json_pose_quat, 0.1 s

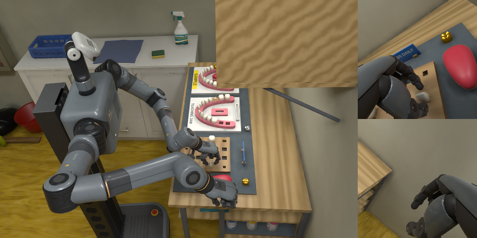R 540 -428 330, 0 -1 -100, 100 -1 0, 13, tips 17 26 123, 25 66 125, 6 44 75, -13 40 67. L 522 -34 52, 1 0 -100, -98 -20 -1, 12, tips 17 -27 123, 25 -67 124, 6 -43 75, -13 -40 66. Camera 473 -1008 1270, -6 73 -69, 100 -1 -9
{"right": {"position": [0.540, -0.428, 0.330], "rotation": [0.002, 0.709, 0.705, -0.004], "gripper": 0.013, "thumb": [0.017, 0.026, 0.123], "index": [0.025, 0.066, 0.125], "middle": [0.006, 0.044, 0.075], "ring": [-0.013, 0.040, 0.067]}, "left": {"position": [0.522, -0.034, 0.052], "rotation": [0.002, -0.776, 0.631, -0.003], "gripper": 0.012, "thumb": [0.017, -0.027, 0.123], "index": [0.025, -0.067, 0.124], "middle": [0.006, -0.043, 0.075], "ring": [-0.013, -0.040, 0.066]}}

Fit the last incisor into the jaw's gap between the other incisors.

{"right": {"position": [0.539, -0.429, 0.330], "rotation": [0.001, 0.709, 0.705, -0.005], "thumb": [0.017, 0.025, 0.123], "index": [0.025, 0.067, 0.125], "middle": [0.006, 0.043, 0.074]}, "left": {"position": [0.522, -0.034, 0.049], "rotation": [0.002, -0.776, 0.631, -0.004], "gripper": 0.013, "index": [0.025, -0.066, 0.124], "middle": [0.006, -0.044, 0.074]}}
